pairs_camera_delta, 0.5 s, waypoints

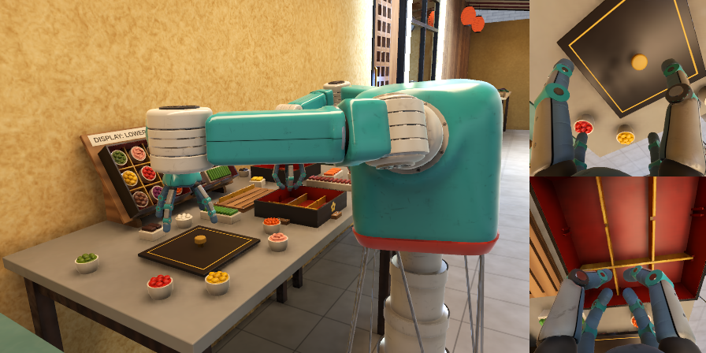R 75 28 1201, 2 97 23, 6 23 -97, 24, tips 0 -19 123, 19 0 123, 0 18 123, -19 0 123. L -181 90 891, 4 97 24, 37 -24 90, 126, tips 0 73 123, 73 0 123, 0 -73 123, -73 0 123. Base. Camera 1188, -4 -97 -24

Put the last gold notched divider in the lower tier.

R: position x=-69 y=-20 z=+65 rotation rx=-1.2 ry=+30.3 rz=+11.8 grip=-1 thumb thumb_x=+0 thumb_y=+1 thumb_z=+0 index index_x=+0 index_y=+0 index_z=-1 middle middle_x=+0 middle_y=+0 middle_z=+0 ring ring_x=+0 ring_y=+0 ring_z=+0 | L: position x=+0 y=+0 z=+1
